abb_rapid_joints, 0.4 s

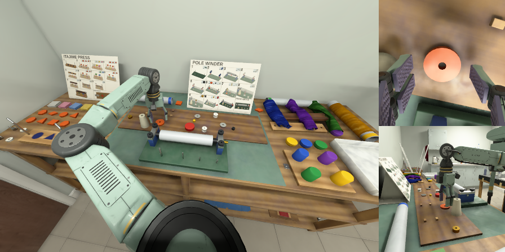R joints -60 95 84 82 86 97 150, 778 195 49, 0 0 -100, 15 -99 0, 70. Torso joints 619. Base. Head 2 45. Camera 237 3 531, 71 2 -71, 3 -100 0
MoveAbsJ [-60.5,94.8,84.1,81.6,86.0,96.5,149.5], vmax, fine, tool0;
g_MoveTo 69.9;
Set_torso [618.6];
Set_base [0.0,0.0,0.0];
Set_head [1.8,45.0];

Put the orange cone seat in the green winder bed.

MoveAbsJ [-60.6,93.4,85.3,82.3,87.2,95.0,149.2], vmax, fine, tool0;
Set_base [-0.1,0.1,0.0];
